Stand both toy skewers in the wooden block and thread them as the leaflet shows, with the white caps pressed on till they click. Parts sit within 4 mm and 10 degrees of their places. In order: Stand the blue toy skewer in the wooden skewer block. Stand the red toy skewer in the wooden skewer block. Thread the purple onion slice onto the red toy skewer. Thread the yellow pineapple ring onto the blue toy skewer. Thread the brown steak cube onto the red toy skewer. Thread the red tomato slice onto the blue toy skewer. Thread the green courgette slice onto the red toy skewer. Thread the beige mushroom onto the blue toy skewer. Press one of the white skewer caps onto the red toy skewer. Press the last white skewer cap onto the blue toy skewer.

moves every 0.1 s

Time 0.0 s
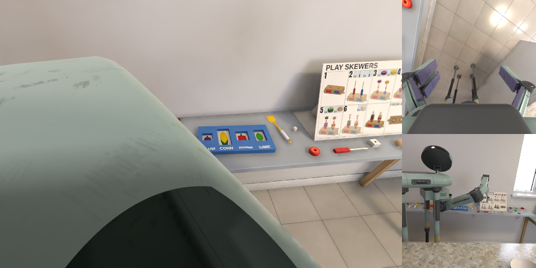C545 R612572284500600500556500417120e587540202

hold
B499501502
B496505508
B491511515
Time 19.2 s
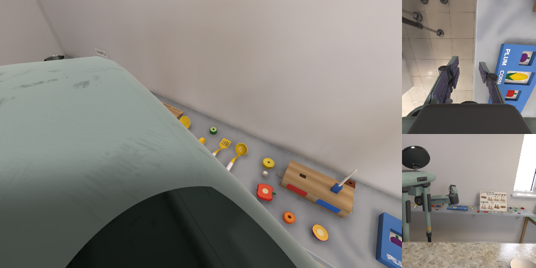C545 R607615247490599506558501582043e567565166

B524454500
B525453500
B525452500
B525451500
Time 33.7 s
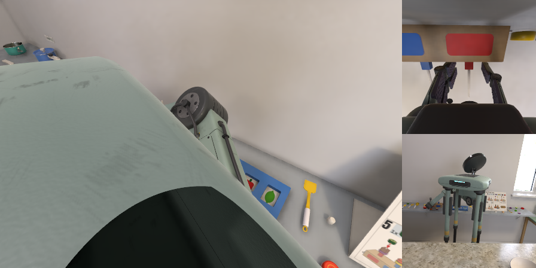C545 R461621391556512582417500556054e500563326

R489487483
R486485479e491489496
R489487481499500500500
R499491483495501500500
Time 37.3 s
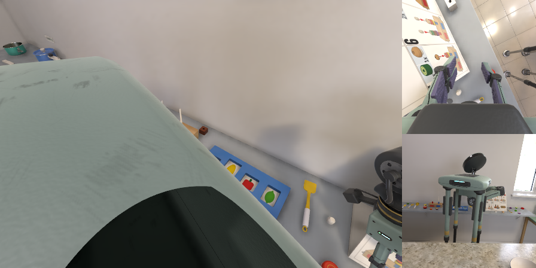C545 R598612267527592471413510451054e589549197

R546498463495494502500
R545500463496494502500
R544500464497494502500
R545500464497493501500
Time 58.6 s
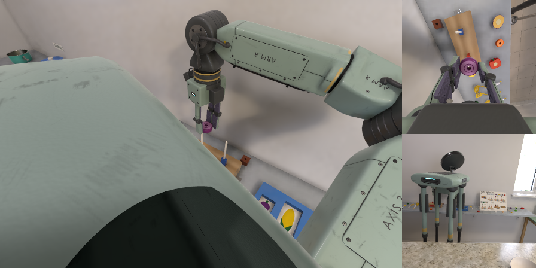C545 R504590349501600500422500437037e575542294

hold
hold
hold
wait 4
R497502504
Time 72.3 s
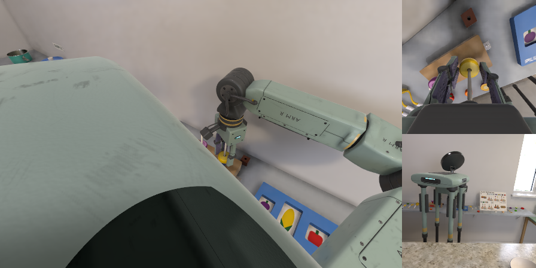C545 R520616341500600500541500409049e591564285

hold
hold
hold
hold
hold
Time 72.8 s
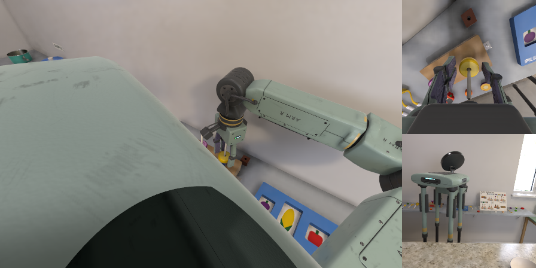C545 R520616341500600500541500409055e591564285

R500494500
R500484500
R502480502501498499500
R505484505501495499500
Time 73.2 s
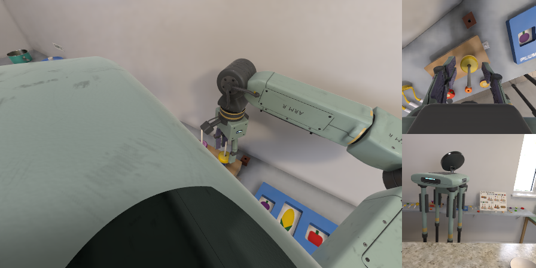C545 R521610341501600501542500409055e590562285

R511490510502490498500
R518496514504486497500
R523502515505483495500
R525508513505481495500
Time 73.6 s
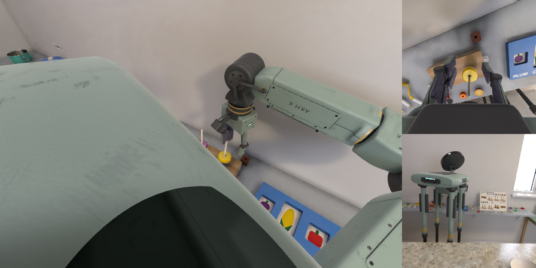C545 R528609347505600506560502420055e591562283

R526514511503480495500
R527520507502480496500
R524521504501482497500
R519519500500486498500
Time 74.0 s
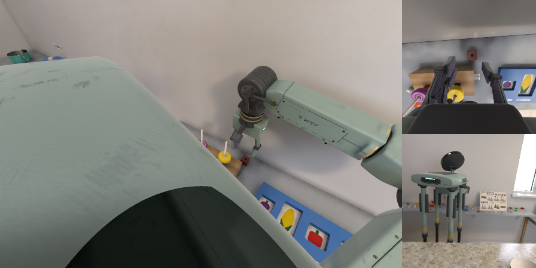C545 R538617349507599510579501439055e595567278

R511513499500492499500
R505507499
R501501500500499500500
hold
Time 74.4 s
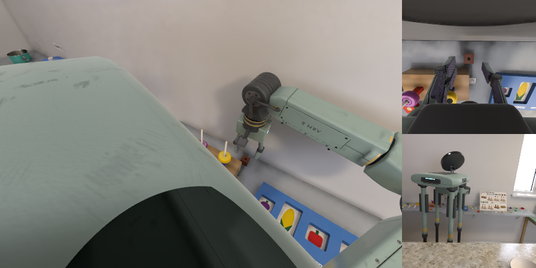C545 R541619349507599510582500443055e596569276

hold
hold
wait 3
R501513503499501500486
R503525505498502500500
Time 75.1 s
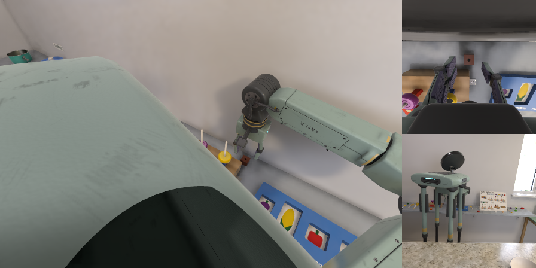C545 R541622350507599510581500442052e596570276

R503530504
R501527502
R500522500
R500515500
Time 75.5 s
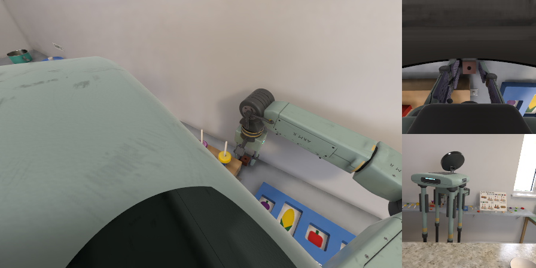C545 R541633350507599508581499441042e596575277

R500508500e501507499
Re501505499
hold
hold
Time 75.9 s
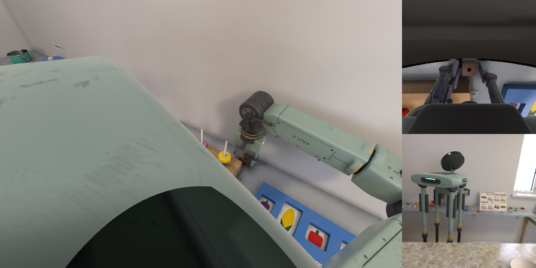C545 R541634350507599509581499441042e596576277

R500500500500500500460
R500500500500500500460
R500500500500500500460
hold
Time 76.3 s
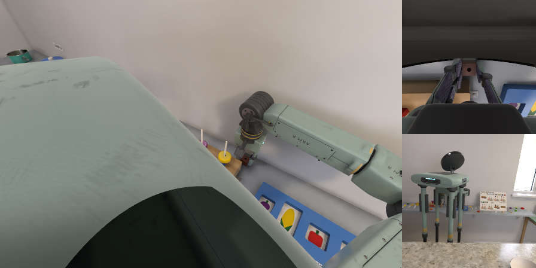C545 R541634350507599509581499441027e596576277

hold
hold
hold
hold
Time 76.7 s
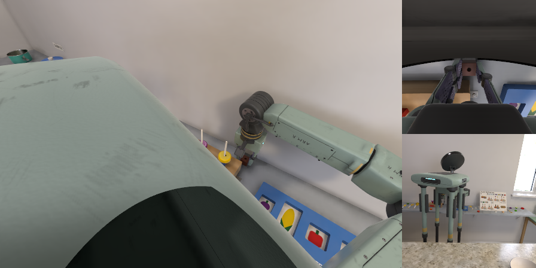C545 R541634350507599509581499441027e596576277

R500493500
R500481500
R500473500
R498471500
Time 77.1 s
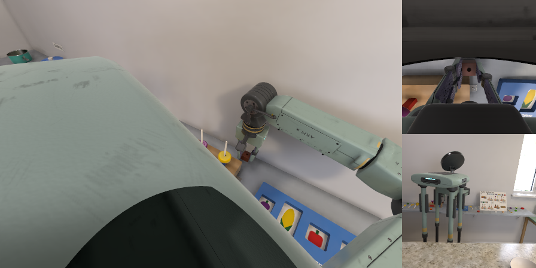C545 R541626350507599509581499441027e596573277

R492471500
R481465501
R472460503500499500500
R467456505
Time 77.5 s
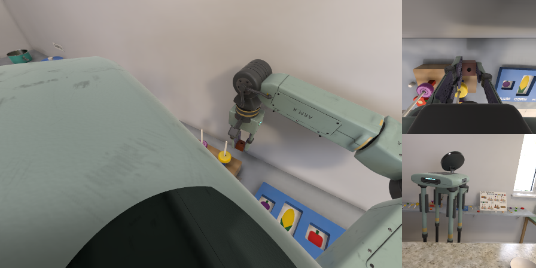C545 R533611351507599509581499442027e593565281

R465456508e477461521
R462457510500499501500e473460522
R458461511e470468525
R455469509500499500500
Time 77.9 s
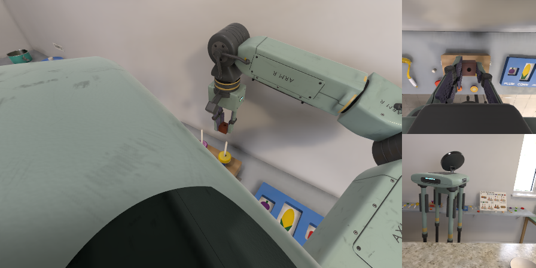C545 R517594355507599509582500443027e583551291

R456478507500499500500
R463489504
R476497502
R488500500
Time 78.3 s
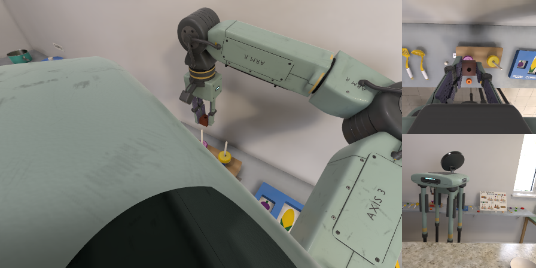C545 R504590357507599509582499443027e572546300

R497500500
hold
hold
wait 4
R498502497
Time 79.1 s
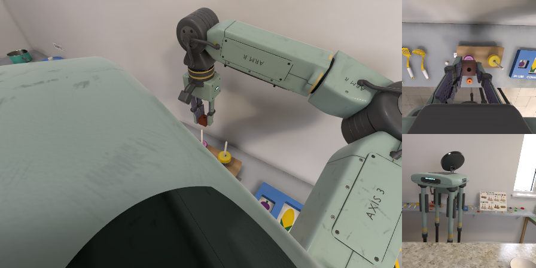C545 R503590356507599509582500443027e572546300

R496504495
R496505493
R496505494
R497505496
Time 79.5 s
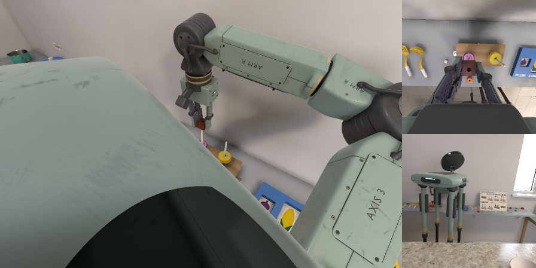C545 R502592354507599509582500443027e572546300

R498506498
R500506499
R500505500
R500505500
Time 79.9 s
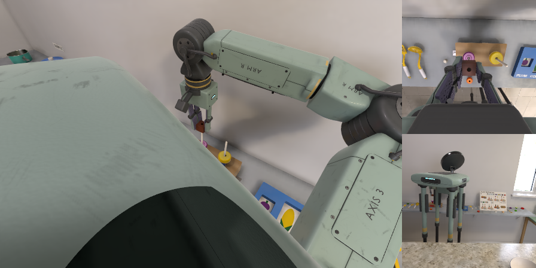C545 R501594354507599509583500444027e572547300

R500505500
R500505500
R500504500
R500503500
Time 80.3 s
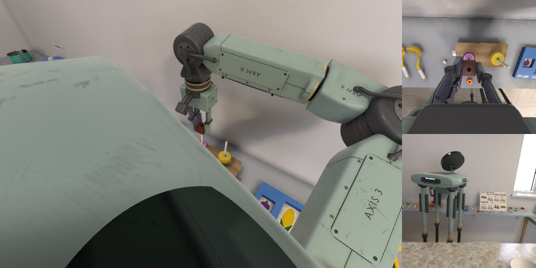C545 R501596354507599509583500444027e573548300

hold
hold
hold
R500512500
R500524500
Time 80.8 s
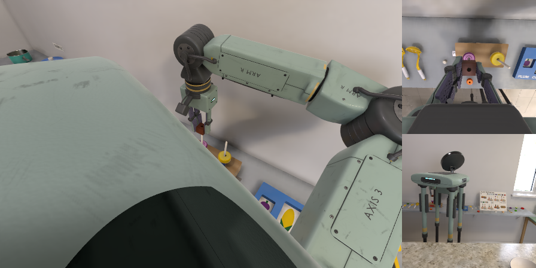C545 R501598354507599509583500444027e573549300

R500533500
R500531500
R500524500
R500516500
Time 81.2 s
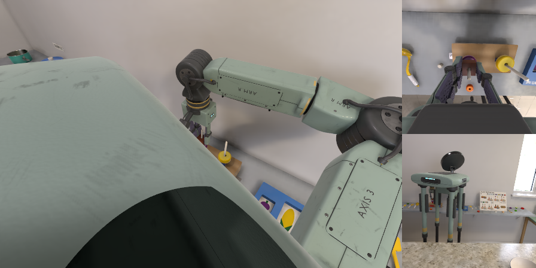C545 R501610354507599509583499444027e574554301

R500508500
hold
hold
R500500500500500500525
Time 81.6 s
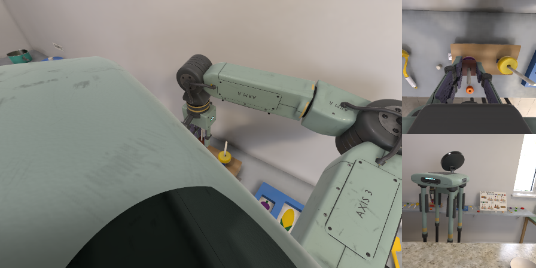C545 R501612354507599509583500444027e575555302

hold
hold
hold
hold
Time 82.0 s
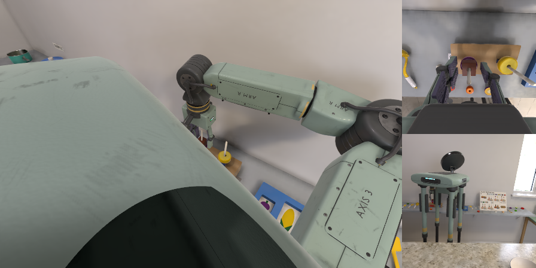C545 R501612354507599509583500444052e575555302

hold
hold
R500499500
R500493500
R500481500
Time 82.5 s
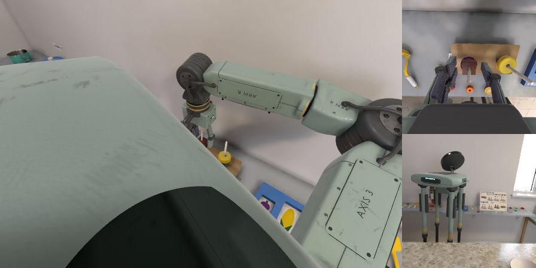C545 R501610354507599509583500444052e574555301

R501468499
R503458498
R506454495500501500500
R511455489
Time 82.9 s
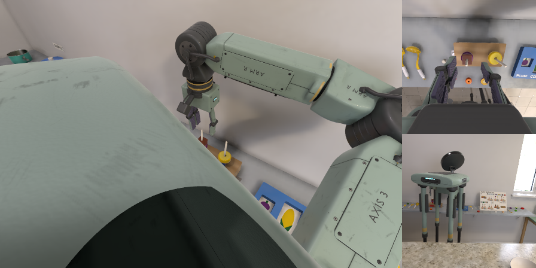C545 R503593352506599509582500443052e574548299

R519462482500503501500
R526472475499504501500
R532485470499505501500
R537496464499507500500
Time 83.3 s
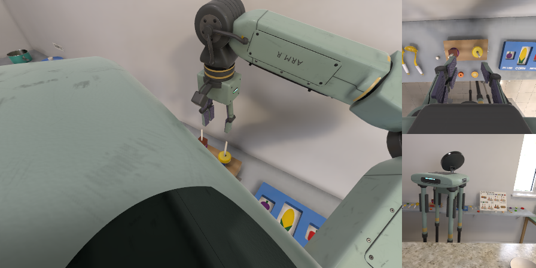C545 R514583341505599509579501438052e581543288

R540506461499508501500
R541512460499507501500
R542516460499507501500
R541517461499508501500e524512443
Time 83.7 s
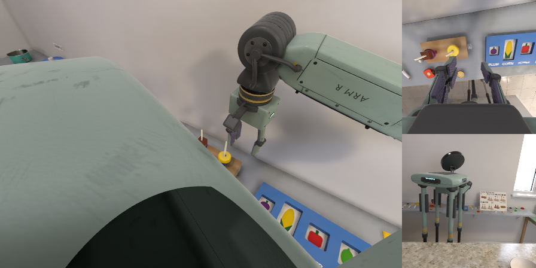C545 R531587325505600508572502430052e594549268

R541519461498509501500e520507436
R540518462498508501500e515510437
R541518461498509501500e510511433
R542517461499509501500e504510429
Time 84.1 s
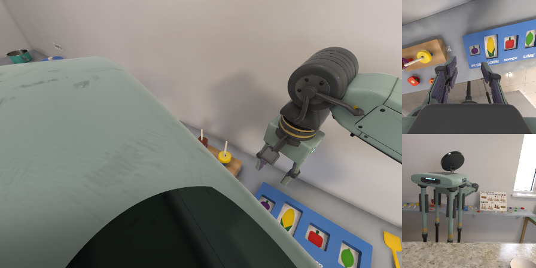C545 R547594309504600506562502422052e601553241

R542515461499509501500e498510430
R541515461499509501500e491506427
R540515461499509501500e485507433
R541514459499510500500e482513436
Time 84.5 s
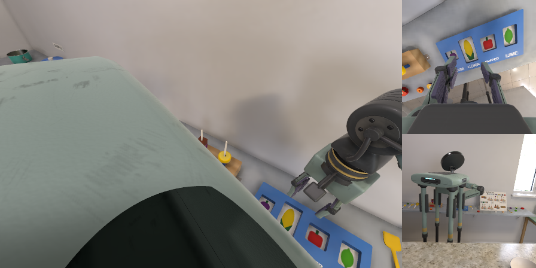C545 R564601293503600505552503415052e598557212

R540513459498510500500e477508439
R539513459498509501500e473507443
R538513459499508501500e472513448
R538514457499508501500e468510451
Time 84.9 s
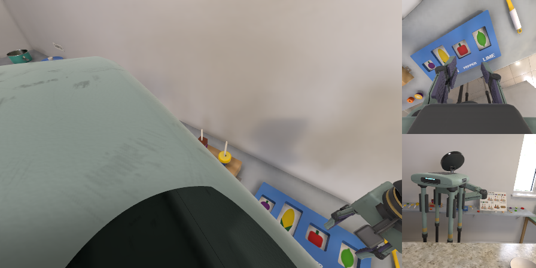C545 R580606276501600504541503409052e588563188

R537513457499508500500e465502457
R536512456498508500500e467505462
R535512455498508500500e471512469
R536513454498508500500e472516471
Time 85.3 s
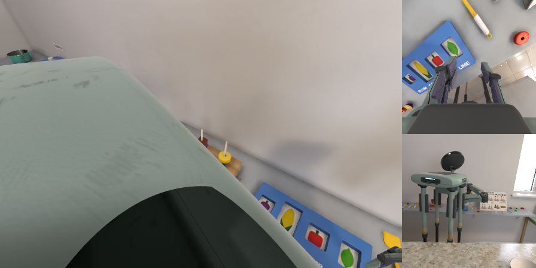C545 R595612258501600502530502405052e574566172

R535513455499507500500e471505476
R535513455499507500500e470494479
R534512455499506500500e475496484
R533512455498506500500e481504487
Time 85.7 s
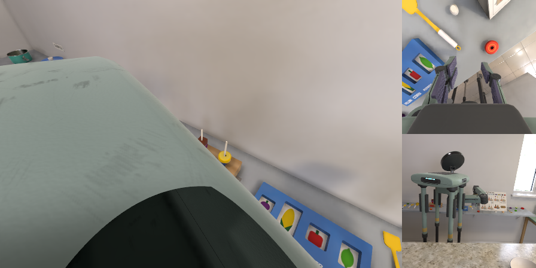C545 R609617239500600501521501402052e563567163

R529512459499506500500
R523509468499504499500
R514505481499502499500
R507502492
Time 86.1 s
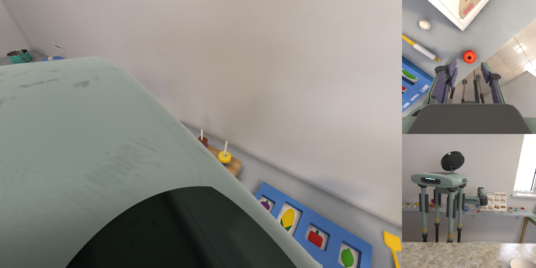C545 R617620227500600500516500401052e558570160

hold
hold
hold
hold
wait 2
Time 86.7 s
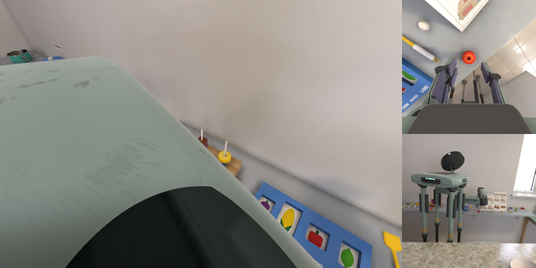C545 R617620228500600500516500401052e558570160

hold
R500512500
R500524500500501500500
R500531500
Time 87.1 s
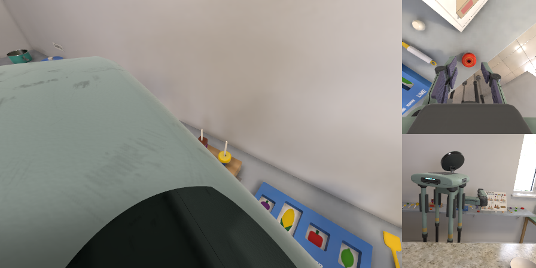C545 R617626228500600500515500401052e558572160

R499528500
R499521501
R500514500
R501507500
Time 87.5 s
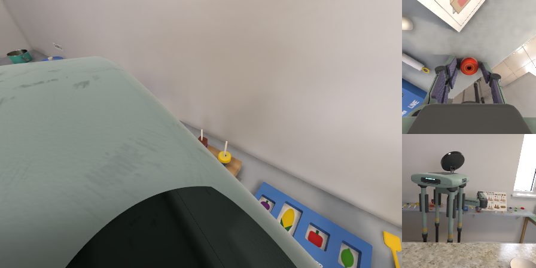C545 R617634228500600500515500401052e558576159

hold
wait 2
R500500500500500500460
R500500500500500500460
R500500500500500500460
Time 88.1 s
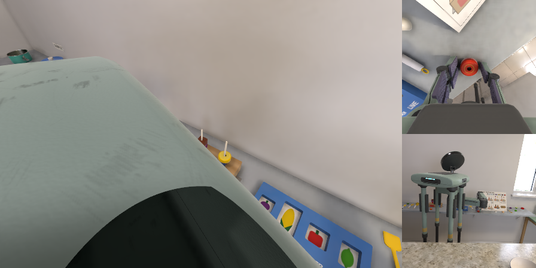C545 R617634228500600500515500401045e558577159

R500500500500500500460
R500500500500500500463
hold
hold
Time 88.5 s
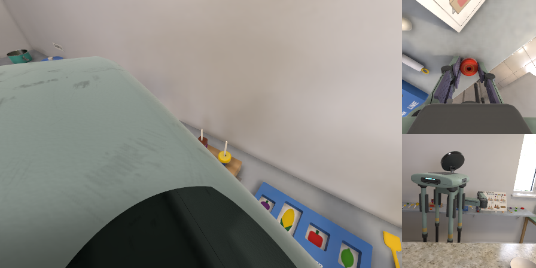C545 R617634228500600500515500401036e558577159

hold
R500494500
R500482500
R499475500
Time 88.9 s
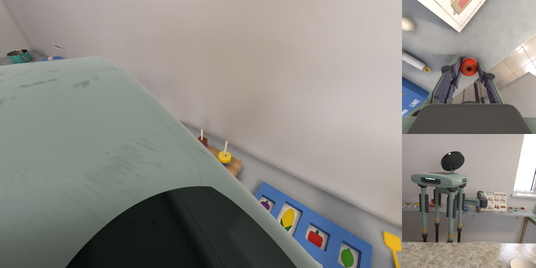C545 R617631228500600500515500401035e558575159

R499475500
R496481506
R491486515500499501500
R482488527
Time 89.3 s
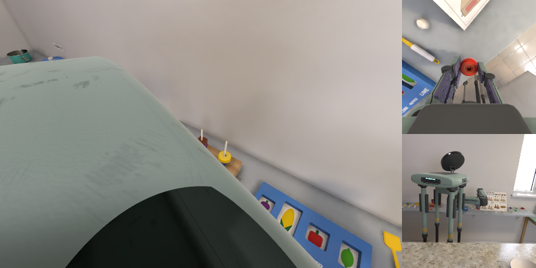C545 R615623230500600500516500401035e559571160

R475487537500498500500
R471487543500498500500
R469487545500498501500
R468488546501498501500
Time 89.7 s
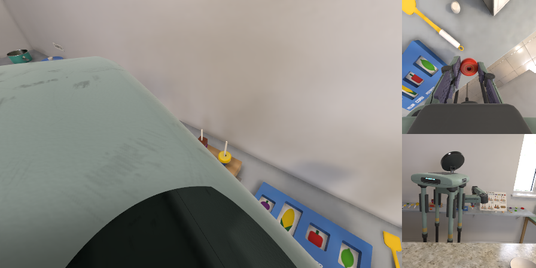C545 R604618247500600499518499402035e566566166

R468487546501497500500
R469487545501497500500
R469487546
R468487546500498501500
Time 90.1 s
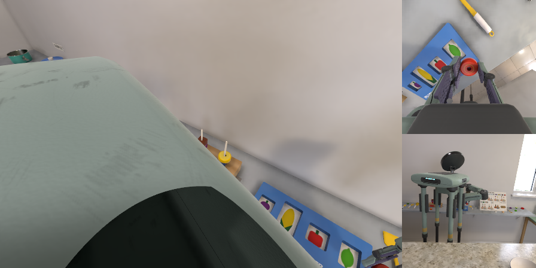C545 R591612266501600500522499402035e577559177

R468485545500497501500
R467484545501497501500
R467485545501497501500e521476545
R467484545501497500500e520478550
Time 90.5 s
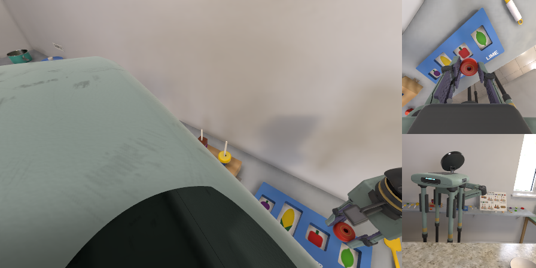C545 R577606284500600499525499403035e588550195

R468484544501497500500e523492554
R467484544501497501500e521496556
R466484543500497501500e518497559
R465484543500497500500e513496563
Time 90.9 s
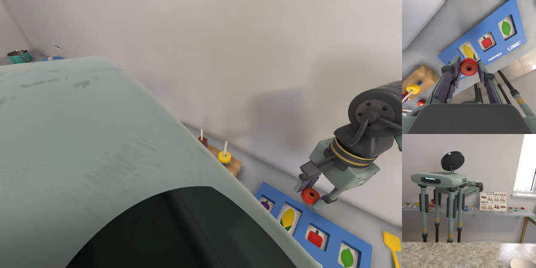C545 R564600302500600499529499404035e596546218

R464484543501497500500e507493561
R465486541501497500500e503496560
R463487541501497500500e500500563
R462490540501497501500
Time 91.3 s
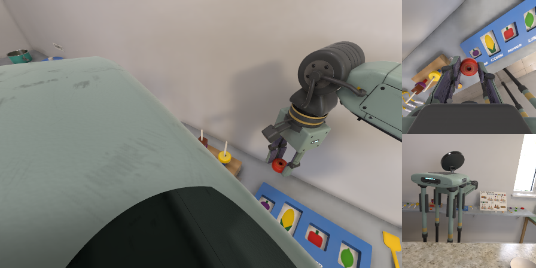C545 R549594319500600500534500406035e598545244

R461492540500496500500e490499560
R460494539500496500500e487504561
R460496539501497500500e482502557
R465497533501497500500
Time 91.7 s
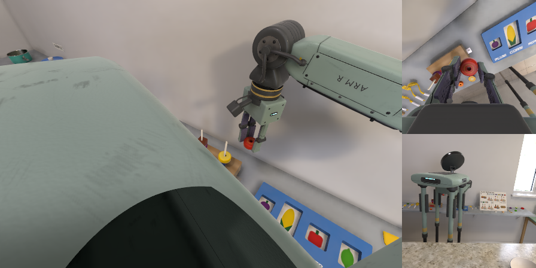C545 R533591335500600499538499408035e592544269

R471498525
R481499516
R492501507501499501500
R499500502
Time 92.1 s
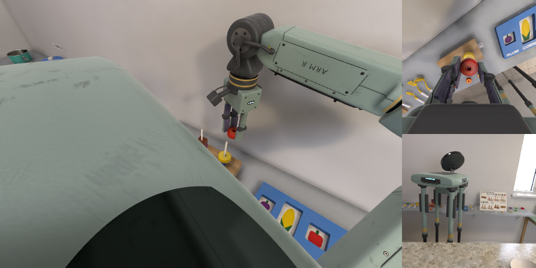C545 R524590343500600500540500408035e587543279

hold
hold
hold
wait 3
R496502498500500499500
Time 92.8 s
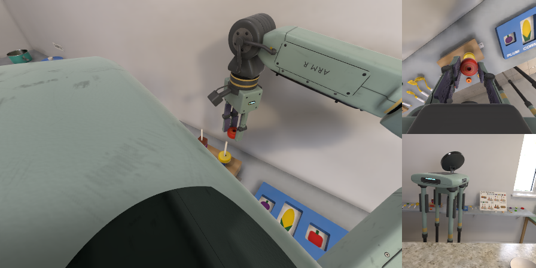C545 R524590343499600500541500409035e587543279

R492505496
R489506495
R490506495
R494506497
